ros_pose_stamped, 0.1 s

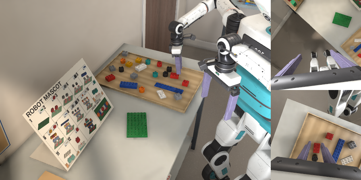R 185 -459 57, -12 10 -99, 62 78 0, 44. L 368 60 277, 0 0 -100, 0 -100 0, 128. Base. Camera 977 673 1001, -32 -71 -63, -91 42 0
right_pose: {position: {x: 0.1852, y: -0.4590, z: 0.0570}, orientation: {x: -0.327, y: -0.942, z: -0.026, w: 0.073}}
right_gripper: {position: 0.0439}
left_pose: {position: {x: 0.3683, y: 0.0602, z: 0.2767}, orientation: {x: 1.000, y: 0.001, z: 0.000, w: 0.000}}
left_gripper: {position: 0.1280}
base: {forward: 0.0000, left: 0.0000, turn_left: 0.000}

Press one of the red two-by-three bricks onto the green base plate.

right_pose: {position: {x: 0.1966, y: -0.4630, z: 0.0652}, orientation: {x: -0.324, y: -0.945, z: -0.013, w: 0.035}}
left_pose: {position: {x: 0.3682, y: 0.0603, z: 0.2767}, orientation: {x: 1.000, y: 0.001, z: 0.000, w: 0.000}}
